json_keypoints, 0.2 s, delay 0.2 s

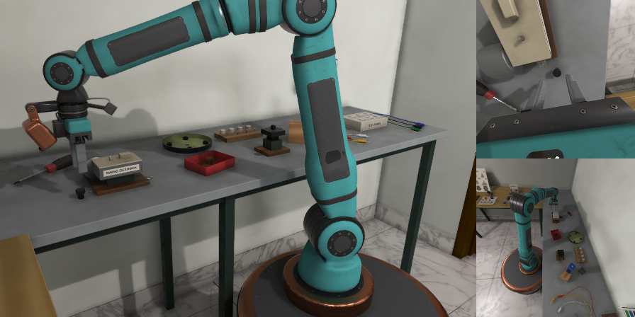R 364 585 87, 0 0 -100, -100 0 0, 39. Camera -589 780 435, 77 -54 -34, -56 -83 2
{"arm": {"points": [364.1, 585.5, 207.3, 393.4, 585.3, 87.2, 334.5, 585.3, 87.3]}}

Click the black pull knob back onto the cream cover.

{"arm": {"points": [362.5, 590.9, 180.7, 391.6, 591.4, 60.7, 332.7, 591.4, 60.8]}}
